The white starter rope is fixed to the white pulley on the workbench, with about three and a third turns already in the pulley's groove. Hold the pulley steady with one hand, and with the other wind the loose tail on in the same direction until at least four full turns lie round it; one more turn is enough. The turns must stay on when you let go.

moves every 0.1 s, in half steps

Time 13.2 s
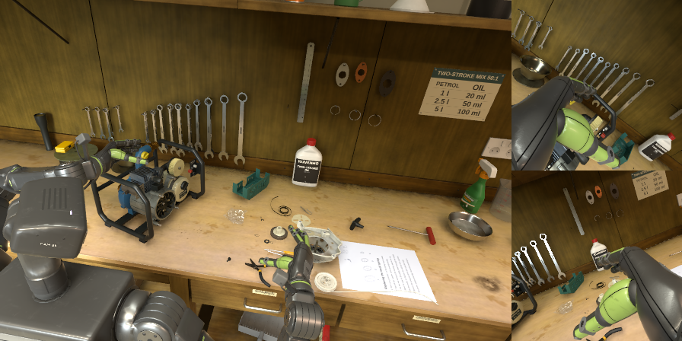C530 R527642399448532580567458561096t515488623i521606624m504606625r487607622l472604602e517711337 L418614467585521549548509413096t515512623i521394624m504394625r487393622l472396602e320633435

R497498500 L497498500
R497494500 L497496500
R497486500e500488500 L497488500e502488501
R499476502e497478500 L499476502e502476501
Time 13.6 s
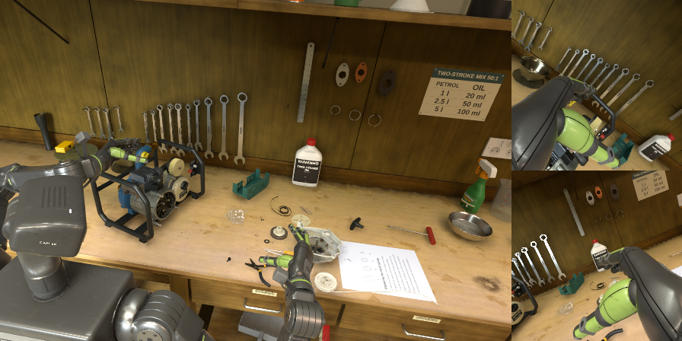C530 R527640399448532580567458561096t515488623i521606624m504606625r487607622l472604602e517709337 L418612467585521549548510413096t515512623i521394624m504394625r487393622l472396602e320632435

R499466502e497468500 L499466502e502466501
R497458500e500460500 L497460500e500460500
R497448500e506452499 L497450500e501454498
R497446500e507450501 L497448500e503452500
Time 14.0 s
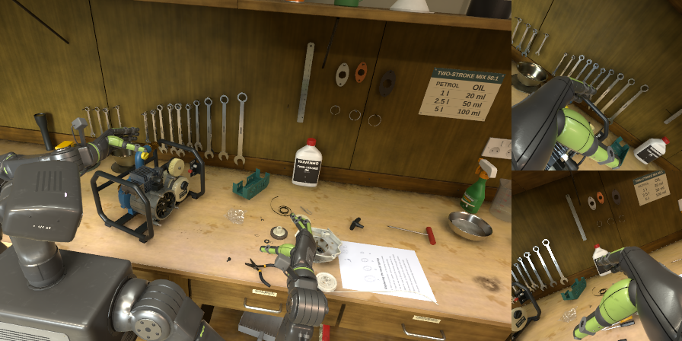C530 R527630399448532580567458561096t515488623i521606624m504606625r487607622l472604602e518700337 L418602467585521549548510413096t515512623i521394624m504394625r487393622l472396602e320623435

R498450499e504454501 L498452499e503454500
R498454499e501458498 L497454500e502456501
R497458500e500460500 L497458500e500458500
R497460500e499462502 L497462500e500460500
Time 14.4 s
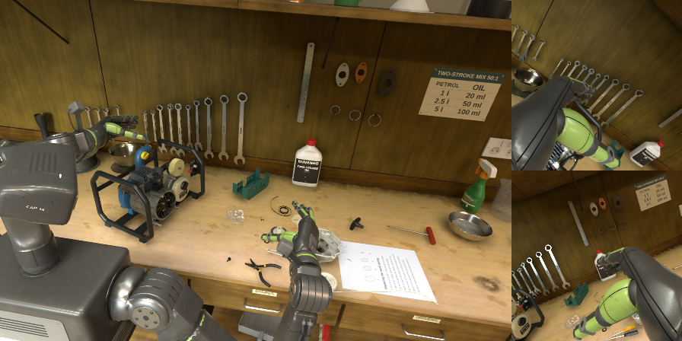C530 R527621399448532580567458561096t515488623i521606624m504606625r487607622l472604602e518690337 L418592467585521549548510413096t515512623i521394624m504394625r487393622l472396602e320613435

R497460500e500462500 L497460500e502462501
R497460500e498462499 L497460500e502462501
R497458500e500460500 L497460500e502460501
R497460500e497462500 L497460500e500460500
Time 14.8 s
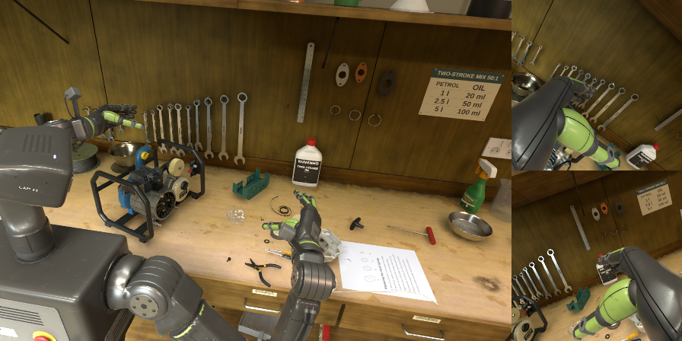C530 R527613399448532580567458561096t515488623i521606624m504606625r487607622l472604602e518682337 L418585467585521549548510413096t515512623i521394624m504394625r487393622l472396602e320605435

R497460500e497462500 L497460500e500460500
R497456500e500458500 L497458500e500458500
R498454499e502456501 L497456500e502458501
R498456499e500458500 L497458498e502458501
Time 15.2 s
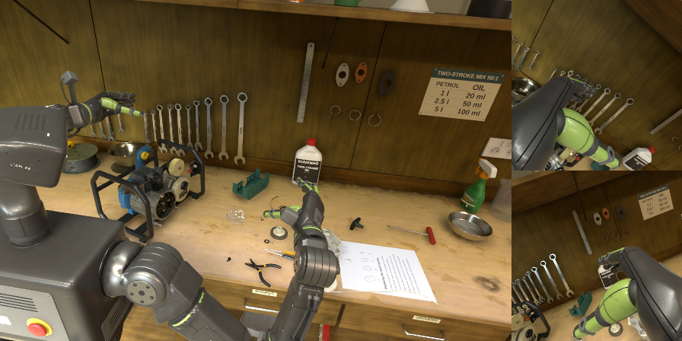C530 R528603399448532579567458561096t515488623i521606624m504606625r487607622l472604602e518672337 L418574467585521549548509413096t515512623i521394624m504394625r487393622l472396602e320596435

R497458500e498460499 L497460498e500460500
R496458499e498460499 L497458500e500458500
R497462498e497464500 L497460500e500460500
R498470499e492472501 L497470498e499466502
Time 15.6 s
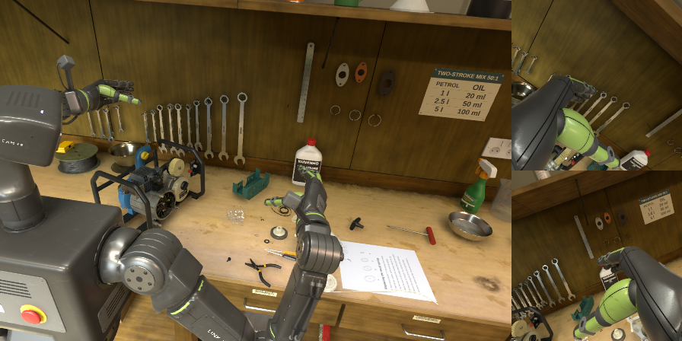C530 R527595399448532579567458561096t515488623i521606624m504606625r487607622l472604602e518664337 L418567467585521549548509413096t515512623i521394624m504394625r487393622l472396602e320587435

R498480499e492480501 L497482498e500478503
hold
hold
R497496498
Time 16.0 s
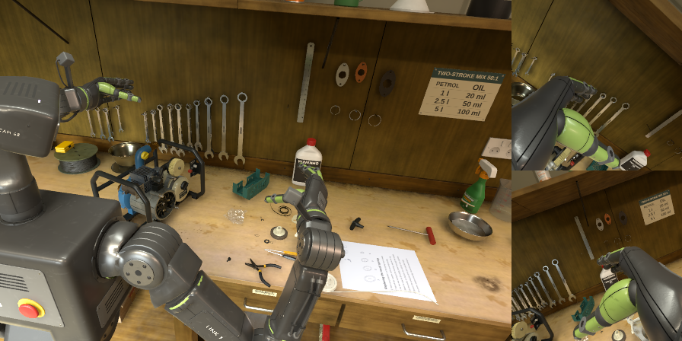C530 R528594400448532579567458561096t515488623i521606624m504606625r487607622l472604602e517662337 L418565468585521549548509413096t515512623i521394624m504394625r487393622l472396602e320584435

hold
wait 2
Rr500498500
Ri501500500m501500500r500475500l501490505
Ri502500500m502500500r501445484l504460505
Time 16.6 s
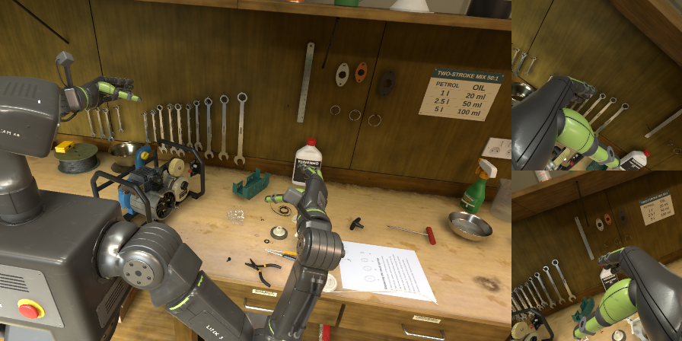C530 R528593399448532580567458561096t515488623i521606624m504606625r487599622l472602604e517661337 L418565467585521549548509413096t515512623i521394624m504394625r487393622l472396602e320584435

Ri502500500r502442458l507438483
Rr502464448l506449456
Rr501489463l503477457
Rr501499485l500499475
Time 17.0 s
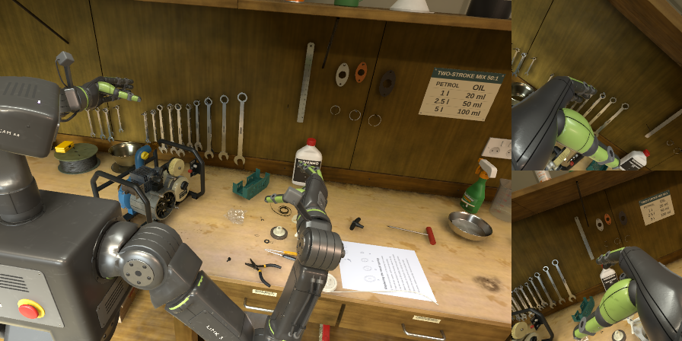C530 R528593399448532580567458561096t515488623i523606624m506606625r489541571l479537569e517661337 L418565467585521549548509413096t515512623i521394624m504394625r487393622l472396602e320584435

Rr501500496l500501494
Rl501500498
Rr500500499l501500498 Lr500503501
Li501500500m501500500r500525500l501510505
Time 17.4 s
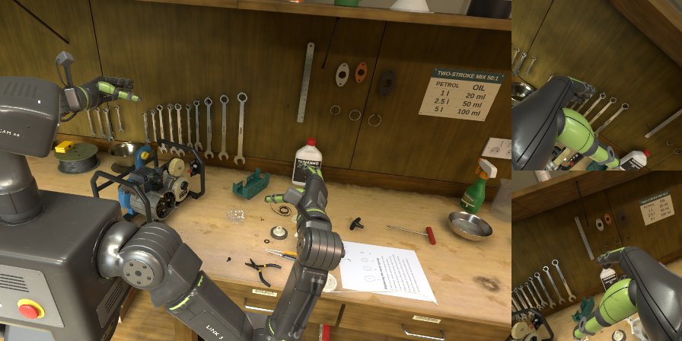C530 R528593399448532580567458561096t515488623i523606624m506606625r490540566l479539561e517661337 L418565467585521549548509413096t515512623i521394624m504394625r487396622l472396602e320584435

Li502500500m502500500r501555484l504540505
Rl500500499 Li502500500r502558458l507562483
Lr502536446l506551456
Lr501512463l503523457
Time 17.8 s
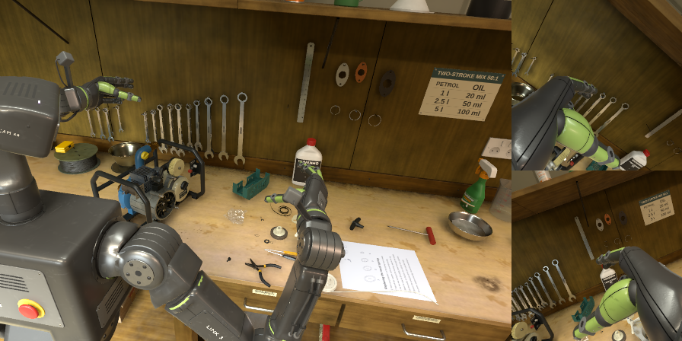C530 R528593399448532580567458561096t515488623i523606624m506606625r490540566l479539560e517661337 L418565467585521549548509413096t515512623i523394624m506394625r489460574l479462575e320584435

Lr501501486l500501477
Lr500500497l500499494
R498500499t500505501i500493501m500495500 L498498496498500499500t500494501i500509501m500507500l500499496
R501506498495504496500 L503504492495504496500t500488501i500515501m500512500r500500499
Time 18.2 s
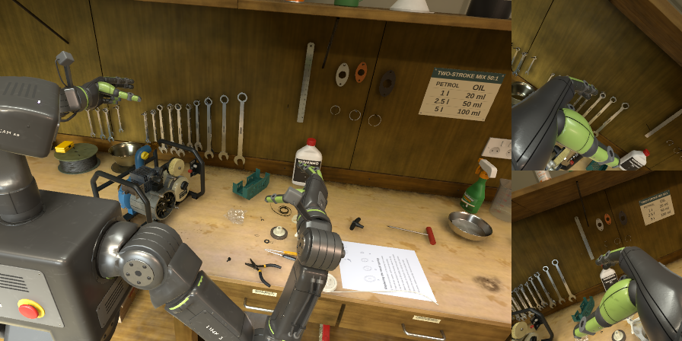C530 R528594400449532580568458561096t515491624i523601625m506604625r490540566l479539560e517661337 L418565467585521548548508413094t515508624i523401625m506398625r490460567l478461561e320584435

R506512499491510493500t500506501m500495500 L513508487489510494500t500486501i501513500m500512500
R512520501486514489500m500499500 L520516480482516491500t500487500i501511500m500512500
R513526503483518489500t500508501i500497500m500497500r500500499l500500499 L525518474477518487500t500487500i500512500m500512500
R513528503481520488500t500501500i501500500r500499500l500501500 L529518472473520486500t500487500i500513500m500512500
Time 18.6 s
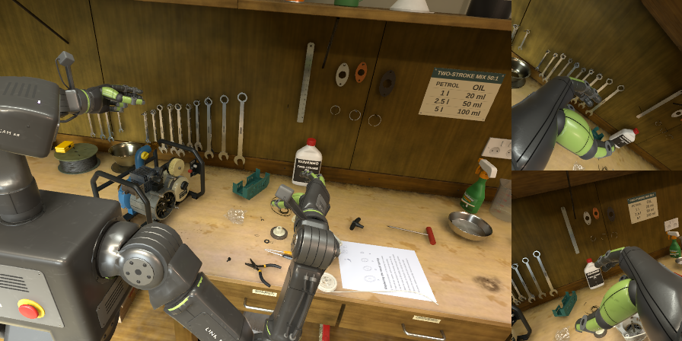C530 R531600400461545580571460557085t515498625i523597625m506600625r490540565l479539559e516661334 L424569462592520535537491407060t515491624i524418625m506414625r490460566l478461560e321587437

R516528502481518485500t500499500r500500501l500500501 L529518472473520486500t500488500i500506500m500512500
R516528502481518485500r500500501l500500501 L526516470474518488500t500497500i500505500m500505500
R515528504480520487500 L525514468474518488500t500498500m500505500
R515528504480520487500 L523514470473518486500t500501500i500501500m500501500
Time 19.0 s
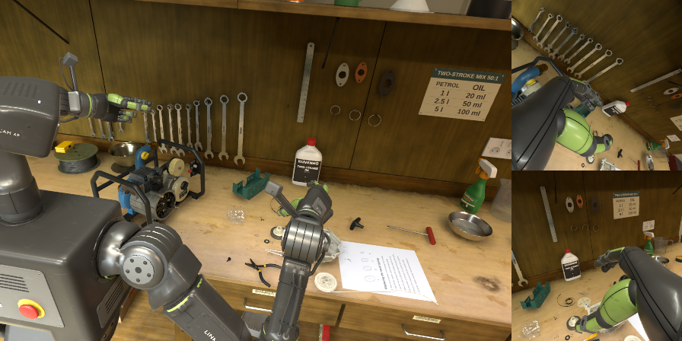C530 R536606401476558577575460553088t515495625i524598625m506599625r490540566l479539560e516660330 L430572456597517520524472407046t515484624i524424625m506422625r490460566l478461560e324591439

R514528505481518485500 L523512467473518486500t500492499i500503499m500505499r500500498l501500498
R514528505483518486500 L520508468473516486500t500499500i500501500m500501500r500500499l501500500
R516530505483520486500 L519506466473516486500t500493499i500504500m500504499l500500499
R516530505481520485500 L517504465473516486500t500501500i500499500m501499500r500500501l500500501
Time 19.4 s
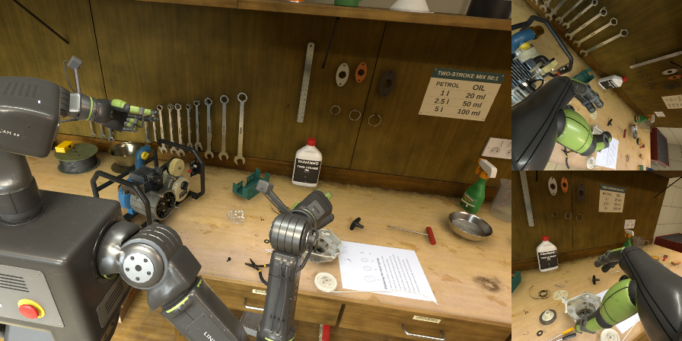C530 R541615402496572569578460547088t515495625i524598625m506599625r490540566l479539560e515659326 L436574447600507503506448415038t515479624i524427625m506427625r490460565l479461559e327595441

R514530505480520487500 L517504465471516488500i500499500
R514528505481518488500 L516502467471514488500
R516528505483518486500 L513500467470514487500
R515530507481520485500 L511496466470514487500
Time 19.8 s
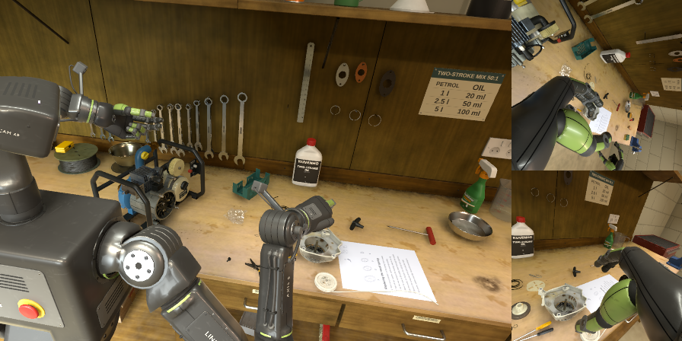C530 R546622403513581557581458541088t515495625i524598625m506599625r490540566l479539560e516657323 L440574440600496491491430429041t515481624i524425625m507425625r490460566l479461560e330599442

R515530507480520487500 L511496466470514489500
R514530505480520487500 L510496465470514489500
R515530507481518485500 L509494466470512489500
R515530507483518486500 L507490468470512489500
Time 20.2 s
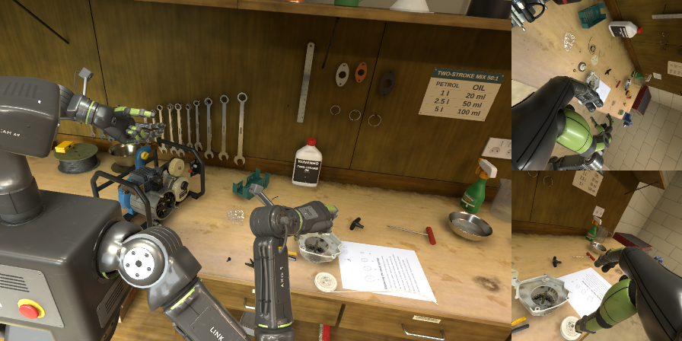C530 R550630405528587541582456536088t515495625i524598625m506599625r490540566l479539560e518653321 L443573432598485484479417448041t515481624i524425625m507425625r490460566l479461560e333603444

R516532505481520488500e518472494 L506488469469512488500
R518536506480518490500 L505488468469512488500
R522544507479516494500 L503488470470512489500
R527552508479512507500 L502488471469512491500
